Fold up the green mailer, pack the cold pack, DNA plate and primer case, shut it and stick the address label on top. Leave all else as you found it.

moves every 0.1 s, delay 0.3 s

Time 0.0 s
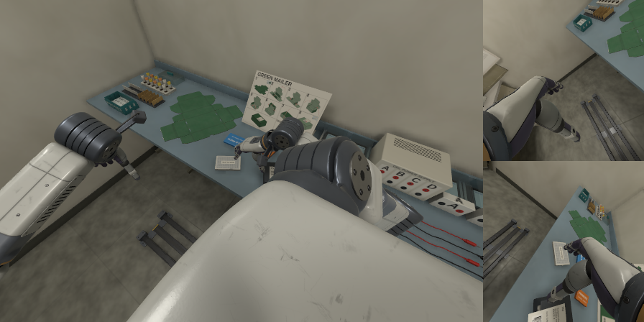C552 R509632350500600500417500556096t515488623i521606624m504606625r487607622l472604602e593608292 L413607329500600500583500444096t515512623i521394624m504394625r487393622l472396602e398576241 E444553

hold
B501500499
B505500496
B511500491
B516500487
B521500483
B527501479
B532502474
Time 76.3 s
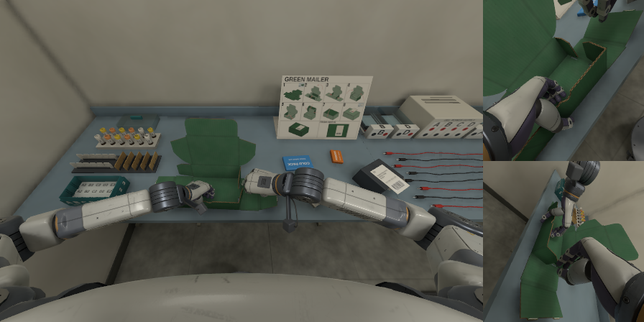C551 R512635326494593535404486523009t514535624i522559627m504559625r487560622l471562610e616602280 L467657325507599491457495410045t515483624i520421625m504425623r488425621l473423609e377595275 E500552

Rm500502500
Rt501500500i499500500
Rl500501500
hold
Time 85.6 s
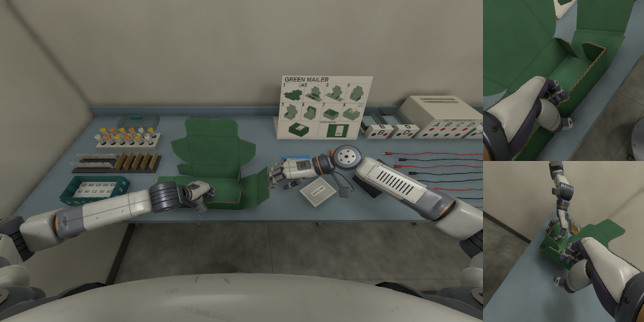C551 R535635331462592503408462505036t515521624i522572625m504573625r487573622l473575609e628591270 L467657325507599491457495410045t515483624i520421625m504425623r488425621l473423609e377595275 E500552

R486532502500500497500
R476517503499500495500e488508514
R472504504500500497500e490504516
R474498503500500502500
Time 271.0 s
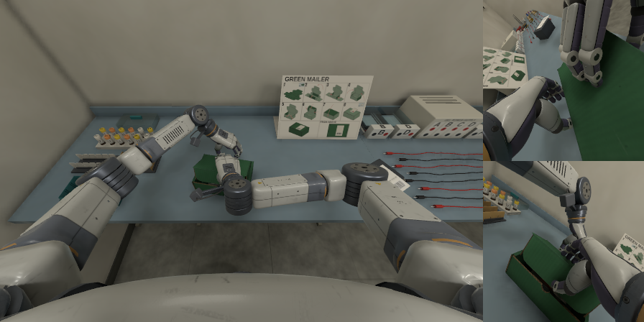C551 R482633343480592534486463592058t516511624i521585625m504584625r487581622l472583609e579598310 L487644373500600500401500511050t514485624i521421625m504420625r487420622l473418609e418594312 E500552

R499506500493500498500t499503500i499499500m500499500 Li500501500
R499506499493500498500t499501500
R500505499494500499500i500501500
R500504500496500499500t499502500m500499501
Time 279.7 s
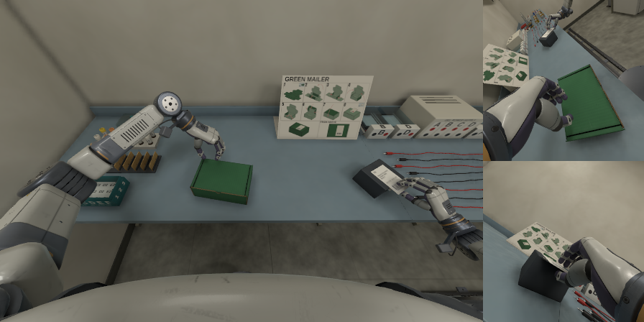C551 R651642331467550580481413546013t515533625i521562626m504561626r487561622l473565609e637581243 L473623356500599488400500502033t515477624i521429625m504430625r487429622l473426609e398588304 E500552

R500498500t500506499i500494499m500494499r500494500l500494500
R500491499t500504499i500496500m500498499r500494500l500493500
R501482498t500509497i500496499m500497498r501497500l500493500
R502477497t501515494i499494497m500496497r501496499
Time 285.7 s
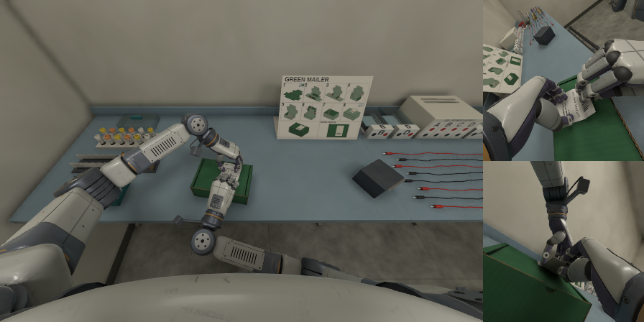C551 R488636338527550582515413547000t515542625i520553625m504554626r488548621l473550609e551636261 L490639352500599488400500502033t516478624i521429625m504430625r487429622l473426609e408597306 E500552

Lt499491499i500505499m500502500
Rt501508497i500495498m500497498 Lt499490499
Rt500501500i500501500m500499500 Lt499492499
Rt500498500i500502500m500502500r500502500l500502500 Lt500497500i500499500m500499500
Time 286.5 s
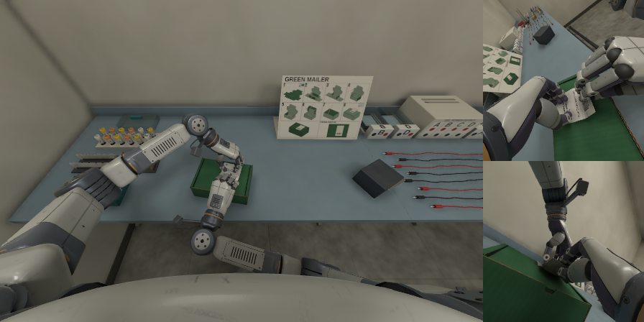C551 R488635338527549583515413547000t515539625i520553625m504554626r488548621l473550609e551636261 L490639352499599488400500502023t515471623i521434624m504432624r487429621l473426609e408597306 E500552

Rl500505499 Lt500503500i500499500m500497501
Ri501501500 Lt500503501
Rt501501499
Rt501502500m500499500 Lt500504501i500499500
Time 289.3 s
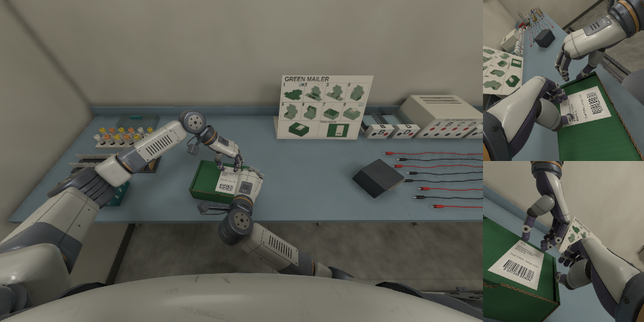C551 R507637336516582555522443579020t515529624i521564625m504564626r488564622l473567609e564637254 L489634348500599488400500502033t515477624i521430625m504429625r487429622l473426609e405595305 E500552

Rt500494502 L501512502
Rt500493502 L500512501
Rt500492502 L500511500
Rt500491502 L500507501
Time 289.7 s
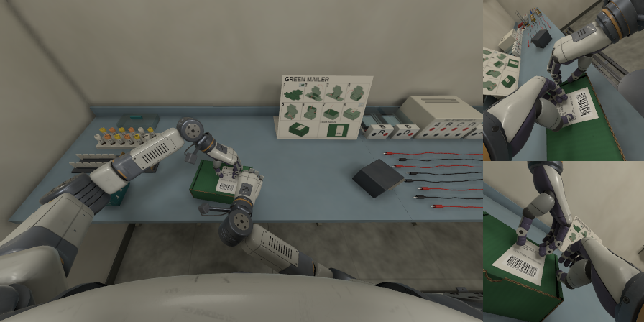C551 R507638336516582555522443579015t515534623i521564625m504564626r488564622l473567609e565637253 L489636344500599488400500502033t515477624i521430625m504429625r487429622l473426609e402597302 E500552

Rt500490502 Lm500500501
Rt500489502 L499506501m499499502
Rt499488502 L499504501
Rt499487502 L499497501r500498500
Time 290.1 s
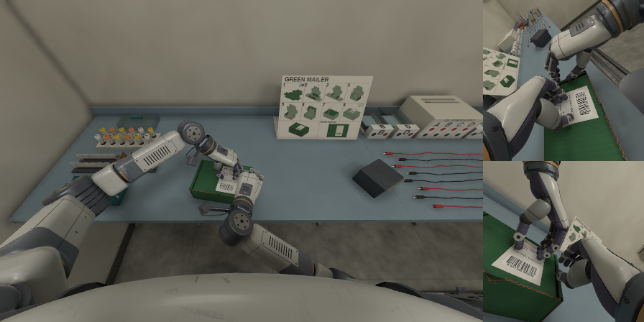C551 R507638336516582555522442579015t515534623i521564625m504564626r488564622l473567609e565637254 L489639344500599489400501502032t515477624i521430625m504430624r487430621l473426609e403599302 E500552

Rt499486503 L499489501m499498502r500498500
L500486501
R500504500t500486503 L499487498e496492503
Rt500485502 L497493485m501501499r500501500
L495498474
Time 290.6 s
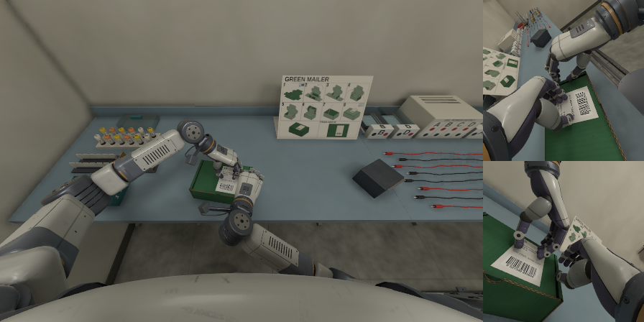C551 R507638336516582555522442579016t515533623i521564625m504564626r488564622l473567609e565637253 L489638344500599488400500502033t515477624i521430625m504429626r487429621l473426609e402598302 E500552

Rt499484502 L496504478
Rt499483502 L498507492
L500511500
Rt499482502 L500512501
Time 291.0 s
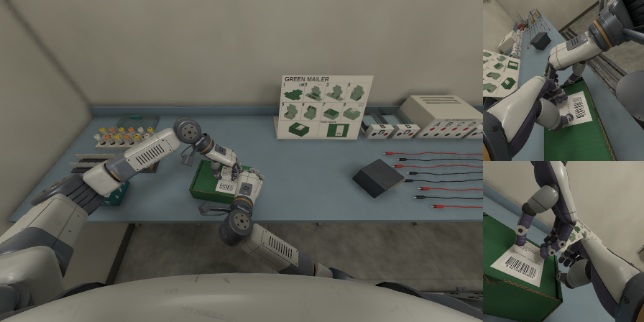C551 R507637336516582555522442579017t515532624i521564625m504564626r488564622l473567609e565637253 L487634338500599488400500502033t515477624i521430625m504429625r487429621l473426609e398596300 E500552

L500512500
Rt499482502 L500511500
Rt499481502 L500507501
L499505501
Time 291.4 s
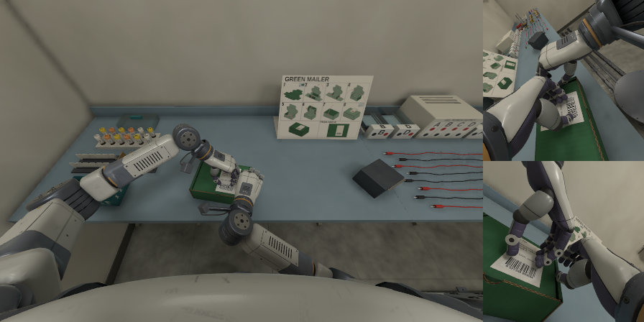C551 R507637336516582556522442578017t515532624i521564625m504564626r488564622l473567609e565637253 L487637336500599488400500502033t515477624i521430625m504430625r487429621l473426609e397598298 E500552

Rt499481502 Lm499498502r500499500
Rt499481502
Rt499480502 L499503501m499497502r500499501
L499501503
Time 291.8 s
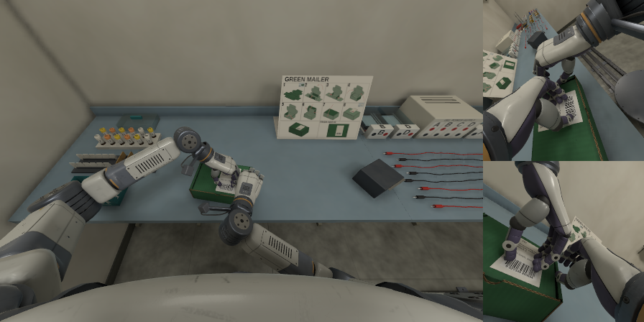C551 R507637337516581556522442578018t516531624i521564625m504564626r488564622l473567609e565637254 L487639336501599488400501502032t515477624i521430625m504431624r487430621l473426609e398599298 E500552

Rt498480502 L501500512m500496502
Rt498479502 L503501521m500496502
L505502526
L504502527m499497502
L504502527
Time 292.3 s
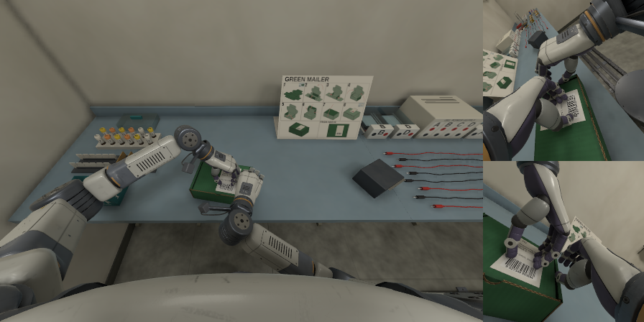C551 R507637337516581556522442578019t516531624i521564625m504564626r488564622l473567609e565637254 L487639338500599488400500502032t515477624i521430625m504430625r487428622l473426609e399598299 E500552

R500503499 L504500526
R500491499e499499505 L502489518m499496502
R500477500t498480502 L499475508t500506500i500493500m499490501r500494499l500494500
R500471500 L492464500t500518500i500482500m500482499r500488500l500483500
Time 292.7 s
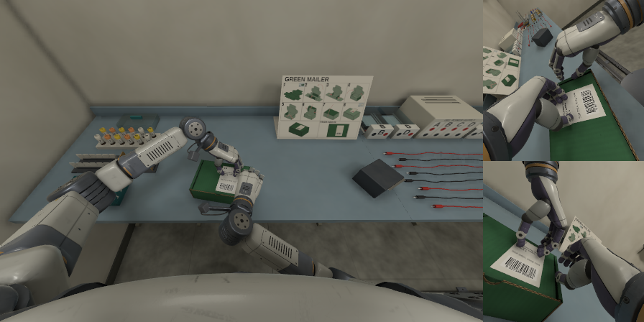C551 R507637337516581556522442578019t516530624i521564625m504564626r488564622l473567609e565637254 L490639349500599488400501502032t515477624i521430625m504430625r487428622l473426609e405598304 E500552

R503472500t500501499i500507500m500508500r499508500l500507500 L481465495t500518500i500482500m501486499r500487500l500486500
R518477508t501497499i500519500m500520500r499520500l499519500 L469472492m501491499r500487500
R536481517t501493498i500522500r500519500l499521500 L460481491l500498500e469487485
R547482522t501492499i500518500m500515500l501514499 L457487491l500499500e467487481
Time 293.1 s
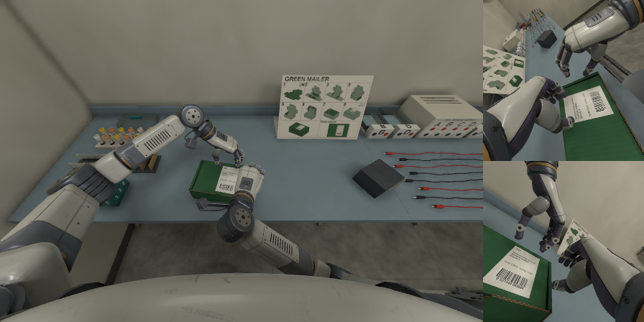C551 R507628336516582555522443579039t514510626i521564625m504564626r488565622l473567609e563637256 L488628351500599488400500502056t515488624i521418626m503416626r487420622l472414610e406594306 E500552

R550481523m500509500r500509499l501505499 L456487491
R549482522l501503499 L455487489l500499500
R545483520l500501500 L454487489
R528488513l500501500 L455487490
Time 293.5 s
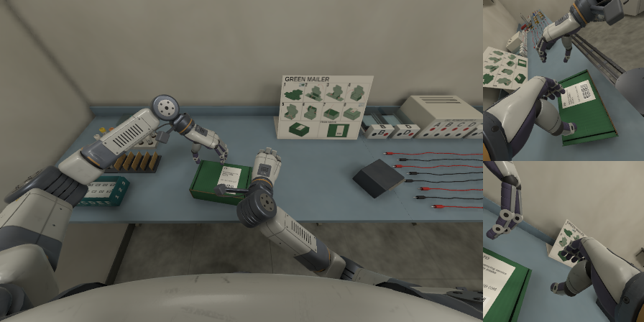C551 R522620343516582555522443579066t515505624i521588626m504585626r488584622l473589609e571635259 L471620348500599488400500501071t515496624i521411625m504411626r487410622l473410609e394588301 E500552

R510496505l500501500 L459488491
L473493494
L490498498
hold
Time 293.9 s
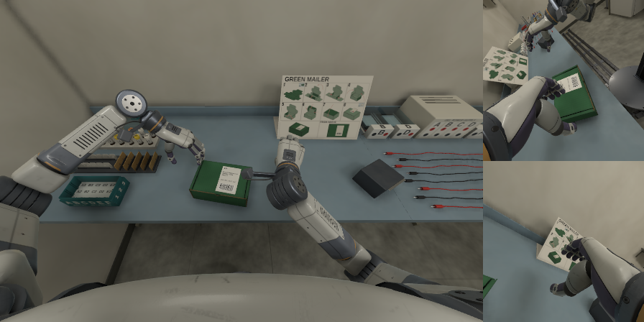C551 R537615350516582555522443579070t515504624i521589626m504589626r487590621l473591609e583631262 L453615344500599488400500502071t515496624i521411625m504410626r487410622l473409609e382584291 E500552

R501501500
hold
hold
hold
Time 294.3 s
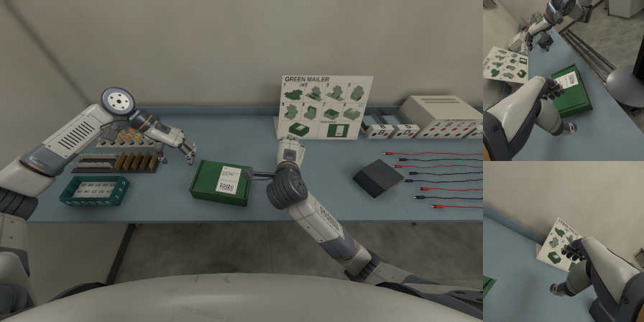C551 R537615350516582555522443579070t515504624i521589626m504589626r487590621l473591608e583631262 L448613343500599488400500502071t515496624i521411625m504410626r487410622l473409609e378582288 E500552

hold
L500500500
hold
hold
L516506495t500493500i500506500m500506500r500506500l500505501
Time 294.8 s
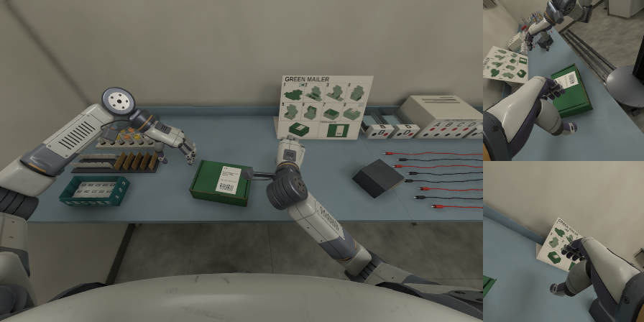C551 R537615349516582555522442579070t515504624i521589626m504589626r487590621l473591608e584631262 L448613343500599488400500502071t515496624i521411625m504410626r487410622l473409609e379582288 E500552

L533512491t500487500i500512500m500512500r500512500l500512500
L542515489t500487500i500512500m500512500r500512500
L542515489t500488500i500512500m500512500r500512500
L541515488t500492500i500505500m500506499r500505500l499502499e515511511
L541515488t500498500i500505500m500506500r500505500l500505500e516511512
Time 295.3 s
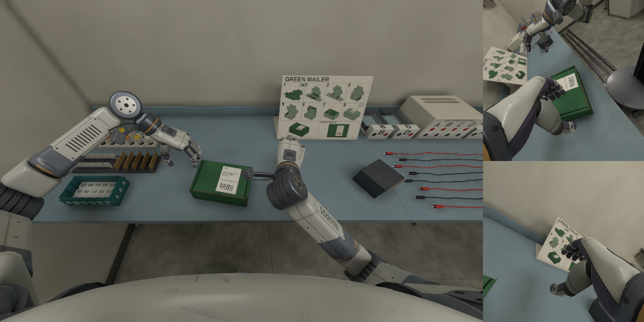C551 R537615349516582555522442579070t515504624i521589626m504589626r487590621l473591608e584631262 L455616341500599488400500502059t515490624i521416625m504416626r487416622l473416611e381584289 E500552

L541514489t500498500m500503500
L540516489m500501500
R500500500 L532523491t501490498i500506499m500503499r500501500
L523529493t500498500i500502500m500501500
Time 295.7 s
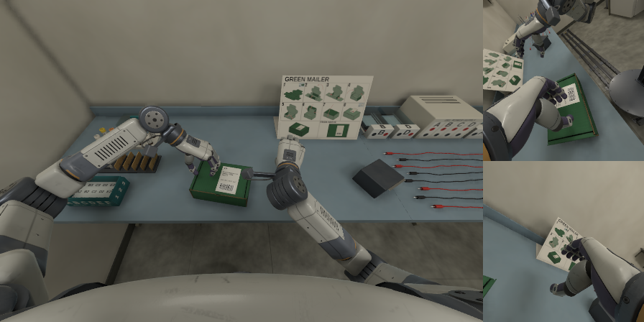C551 R537615349516582555522442579070t515504624i521589626m504589626r487590621l473591608e584631262 L472622336499599488400500502037t515479624i521427625m504427625r487426622l472423609e387589294 E500552

L512524497t500493499i500504499m500502499
L504517499t499504501i500497500m500499500
L500512500
L500512499
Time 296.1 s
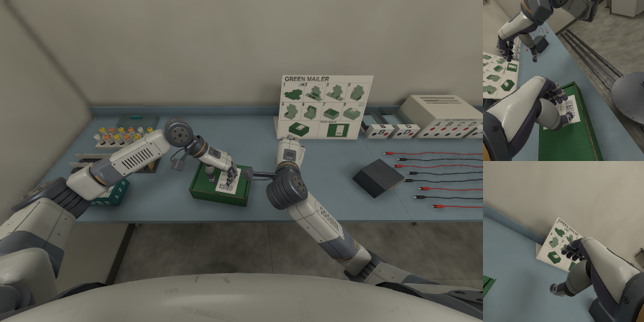C551 R537614349516582555522442579070t515504624i521589626m504589626r487590621l473591608e583631262 L484629332499599488400500502029t516474623i521431625m504430625r487428622l473426609e394595297 E500552

L500512500
L500511500
L500507500
L499504500m500499501
